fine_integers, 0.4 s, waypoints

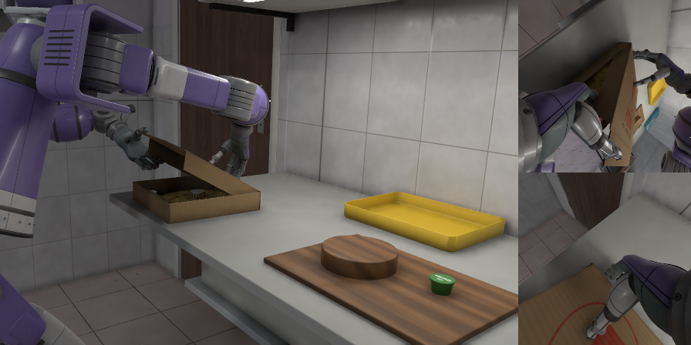R 600 -93 81, -52 35 -78, 84 5 -54, 96, tips 15 -12 123, 21 106 124, 4 106 125, -13 106 122. L 440 36 159, -32 -94 14, -30 24 92, 86, tips 16 5 124, 21 -97 125, 4 -95 125, -12 -92 122. Base. Camera -577 -917 381, 85 49 -21, 51 -86 3
59961,-9318,8107,-17934,-17057,1900,9600,1476,-1233,12286,2126,10578,12420,433,10590,12473,-1269,10634,12188,44014,3558,15943,13441,-4913,361,8602,1593,457,12440,2104,-9744,12501,410,-9546,12521,-1220,-9193,12173,0,0,0

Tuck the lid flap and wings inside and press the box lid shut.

59890,-9247,7907,-17932,-17057,1882,9600,1479,-1246,12281,2121,10574,12380,437,10609,12470,-1266,10649,12185,44003,3560,15941,13438,-4938,387,8478,1451,359,12453,2138,-9626,12532,411,-9565,12521,-1227,-9270,12176,-33,-37,9
